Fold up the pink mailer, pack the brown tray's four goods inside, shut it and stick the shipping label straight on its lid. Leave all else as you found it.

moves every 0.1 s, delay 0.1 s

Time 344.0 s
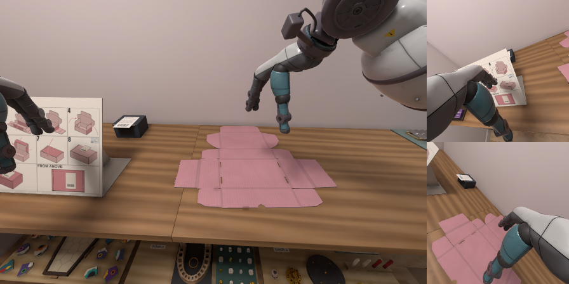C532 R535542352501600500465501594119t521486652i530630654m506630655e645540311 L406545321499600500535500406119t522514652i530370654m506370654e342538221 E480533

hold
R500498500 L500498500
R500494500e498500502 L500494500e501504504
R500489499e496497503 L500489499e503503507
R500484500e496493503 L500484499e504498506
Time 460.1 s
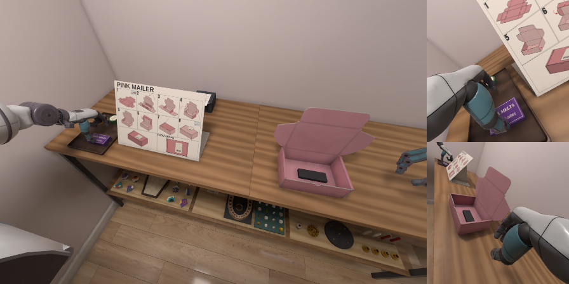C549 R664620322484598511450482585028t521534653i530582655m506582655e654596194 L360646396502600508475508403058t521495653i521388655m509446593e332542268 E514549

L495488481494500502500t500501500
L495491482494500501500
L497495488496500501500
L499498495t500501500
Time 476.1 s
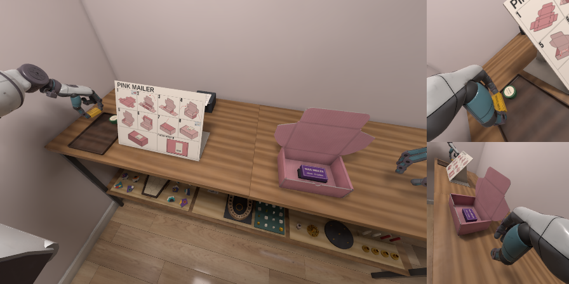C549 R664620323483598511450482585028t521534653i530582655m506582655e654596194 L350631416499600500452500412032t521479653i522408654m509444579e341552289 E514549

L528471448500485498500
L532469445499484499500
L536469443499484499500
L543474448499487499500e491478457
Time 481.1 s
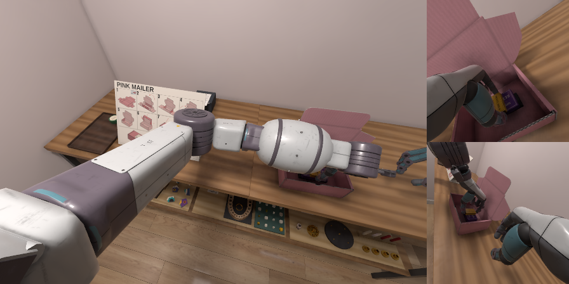C549 R664620322484598511450482585028t521534653i530582655m506582655e654596193 L605643341500600500480500402035t521481653i522407654m509444579e486585337 E514549

L485472500t500502500i500498500e486487510
L469458502t500506500i500493500m500501503e473481517
L450461504t500508500i499490500m500502508e455484519
L435476504t500510500i499488500m500502509e442492517
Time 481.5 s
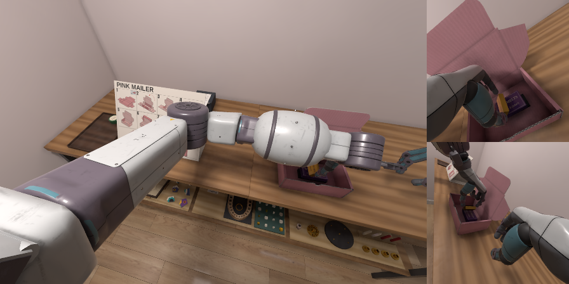C549 R664620322483598511450482585028t521534653i530582655m506582655e654596194 L598632341500600501480501402039t521483653i522404654m509445579e480580341 E514549

L429483505t500508500i499490500m500500509e435495514
L429485505i500494500m500499506e433494510
L429485504e432492506
L429485504m500500502e431490502
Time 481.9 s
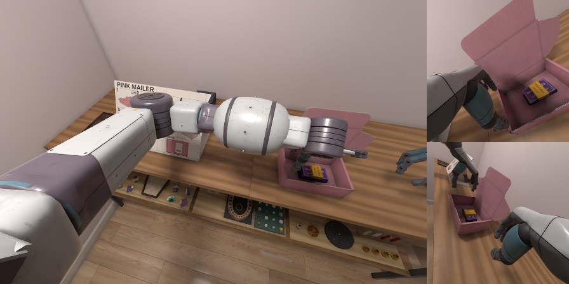C549 R664620322483598511450482585028t521534653i530582655m506582655e654596193 L570623343501600501480501402055t521494653i521390654m509446591e453577346 E514549

L429485504e429489498
L429485504e428488493
L429486504e426486488
L429487507e425484483
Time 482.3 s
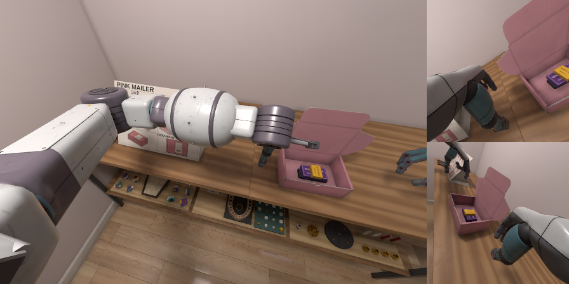C549 R664620322483598511450482585028t521534653i530582655m506582655e654596193 L540617344501600501480501402056t521494653i521390654m509446593e423573345 E514549

L431491516499500501500e423483476
L434496526499501501500e424483469
L435498531499502500500e426481463
L434501530500502500500e429482458
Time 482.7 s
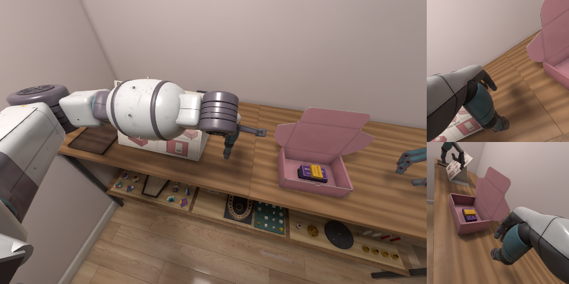C549 R664620323483598511450482585028t521534653i530582655m506582655e654596194 L511613351500600500479500402056t521494653i521390654m509446593e390566335 E514549

L432501526500502500500e433481453
L431499521500502500500e438479448
L430498515500502500500e441478443
L429498510500502500500e447477440
